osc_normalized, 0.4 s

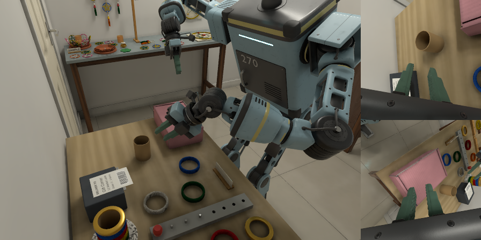R 372 -216 220, 19 61 -77, 35 69 63, 19. L 616 72 155, 49 -55 -68, -57 38 -73, 28. Base. Camera 901 623 626, -45 -70 -56, -84 54 0

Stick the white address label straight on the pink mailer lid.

[-0.019, 0.058, 0.007, -0.413, 0.079, 0.171, 0.65, 0.434, 0.335, -0.091, -0.245, -0.061, 0.205, 0.49, 0.000, 0.000, 0.000]
